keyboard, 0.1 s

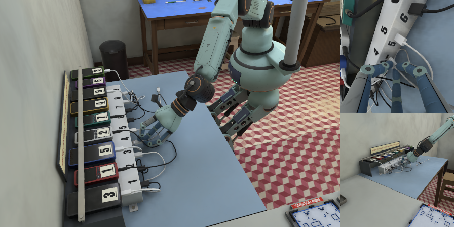R -86 639 588, -70 67 -24, 66 74 13, 7, tips 0 -19 148, 7 2 146, -8 2 146. Base. Camera 672, 0 66 75, 100 0 0

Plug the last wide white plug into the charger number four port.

> a2 r1 w1 x7
